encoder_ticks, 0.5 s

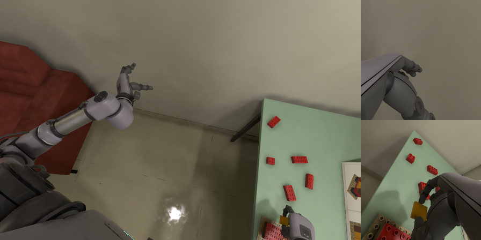R joints -33 30 122 10 -49 13, 326 -383 73, 4 -13 -99, 99 12 2, 15, tips 15 25 108, 23 65 110, 5 44 65, -12 42 58, -28 40 53. L joints -19 48 131 160 68 -53, 462 401 246, 83 -6 -56, -23 -94 -25, 96, tips 15 12 123, 26 -106 124, 5 -106 125, -16 -106 122, -40 -102 103. Torso joints 525. Base. Camera 206 31 832, 30 20 -93, 56 -83 0
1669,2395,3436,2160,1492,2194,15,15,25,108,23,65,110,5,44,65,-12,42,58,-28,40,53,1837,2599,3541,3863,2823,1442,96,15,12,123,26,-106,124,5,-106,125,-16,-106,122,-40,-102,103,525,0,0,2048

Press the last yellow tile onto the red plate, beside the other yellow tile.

1479,2510,3408,2060,1675,2469,0,15,29,107,23,61,108,5,44,65,-12,42,58,-27,40,52,1837,2598,3541,3861,2824,1442,96,15,12,123,26,-105,124,5,-106,125,-16,-106,122,-40,-102,103,525,0,0,2048
